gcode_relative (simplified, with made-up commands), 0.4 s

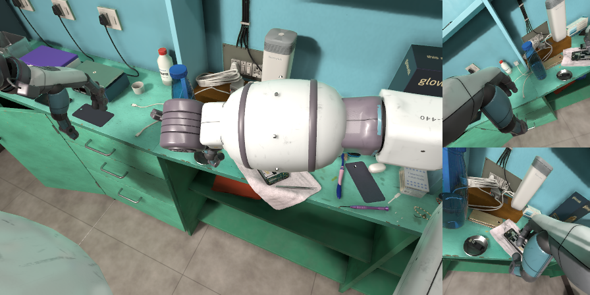R 637 10 120, 3 0 -100, 90 -43 3, 8, tips 25 38 133, 26 79 136, 8 54 93. L 557 340 237, 0 0 -100, -100 0 0, 81, tips 21 -7 153, 30 -109 155, 6 -109 154. Camera 235 -148 671, 59 25 -77, 34 -94 -5

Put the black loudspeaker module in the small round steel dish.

M2
